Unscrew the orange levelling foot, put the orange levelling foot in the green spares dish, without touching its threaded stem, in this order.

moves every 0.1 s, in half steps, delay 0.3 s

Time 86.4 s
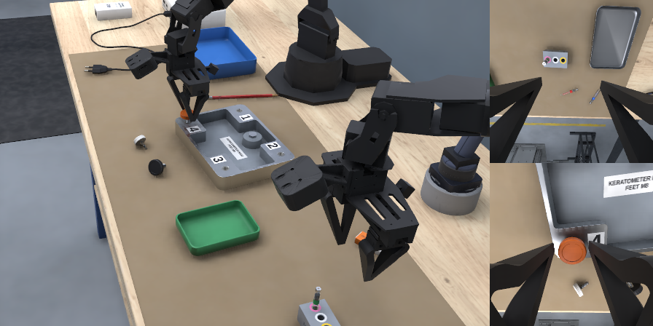C536 R481666516500600498545498411039 L541635385501600500533500406066

R495476493493658501500
R496476494493658501500
R496476494493660501500
R496476494493660501500
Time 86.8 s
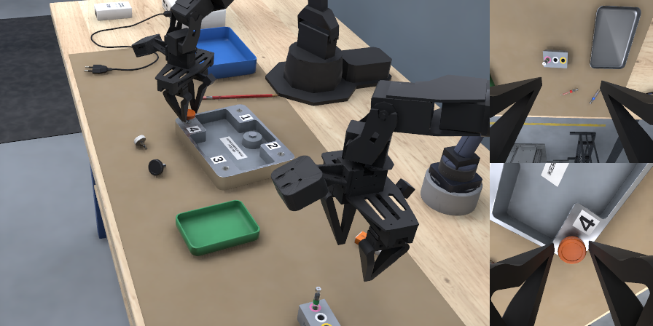C536 R481666516500600498448498414039 L541635385501600500533500406066

R494476495493658501500
R494476495493652501500
R494476495495618502500
R494476495494578504483
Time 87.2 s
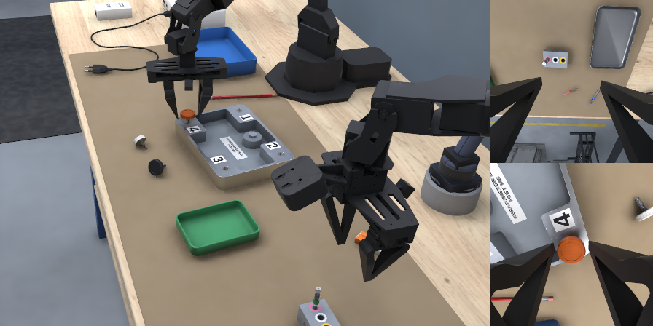C536 R481666516500600498401500487039 L541634385501600500533500406066

R494476495494540504500
hold
hold
R494476495495496506500
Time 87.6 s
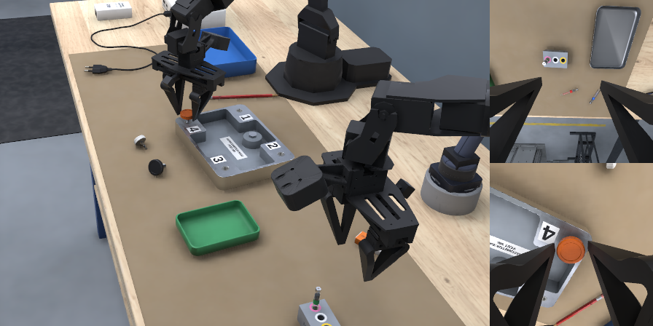C536 R482666516500600498417501555033 L541634385501600500533500406066

R494476495497452507500
R494476495496404509490
R494476495497362510500
R494476495497346510500
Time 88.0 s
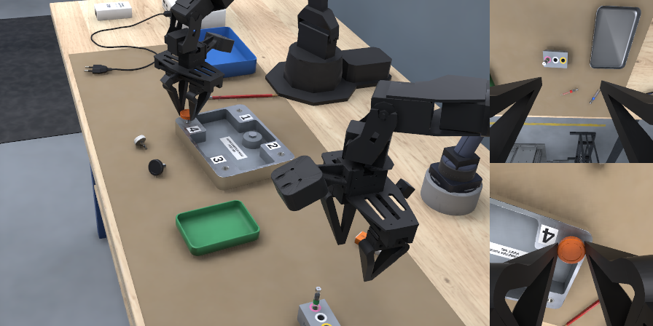C536 R482666516500600498421501561029 L541634385501600500533500406066

R494476495497342510500
R494476495497342510500
R494476495497342510500
R495476496497340510500
